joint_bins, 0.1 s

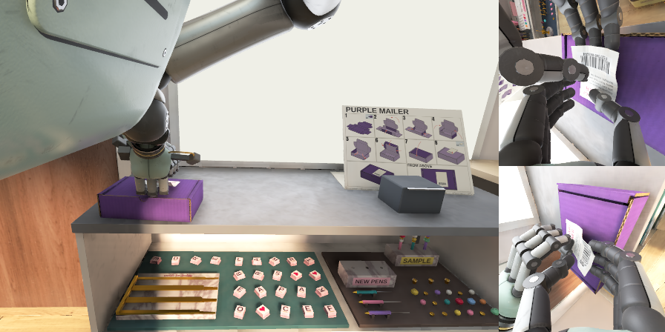R joints 91 11 -117 112 -59 -55 -4, 545 26 817, 71 17 -69, -68 -9 -72, 27, tips 0 -20 145, 23 19 147, 0 25 147, -23 19 147. L joints 81 29 -98 75 -49 25 46, 606 19 813, -5 -64 -77, 6 76 -64, 21, tips 0 20 145, 23 -18 147, 0 -18 146, -23 -18 147. Torso joints 671. Base. Camera -57 -166 1029, 96 -4 -28, -4 -100 4

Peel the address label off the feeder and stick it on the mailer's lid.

128 128 128 128 128 128 128 56 128 128 128 128 128 128 128 128 128 128 128 128 127 127 128 127 129 128 127 41 128 128 128 128 128 128 128 128 128 128 128 128 128 128 128 128
